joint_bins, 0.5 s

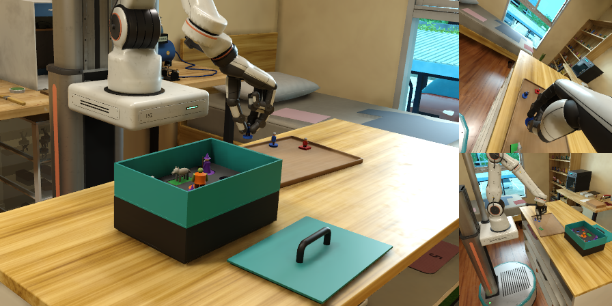R joints 13 5 139 -107 -56 66, 426 69 935, 2 4 -100, 32 95 5, 2, tips 21 54 176, 34 78 178, 9 77 177, -14 57 86, -30 57 78. Torso joints 559. Base. Camera 1324 -1031 1314, -62 72 -31, 74 67 6

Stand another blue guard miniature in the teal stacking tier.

167 132 90 110 89 164 0 128 130 127 128 127 128 128 128 128 128 129 125 128 129 125 128 128 128 128
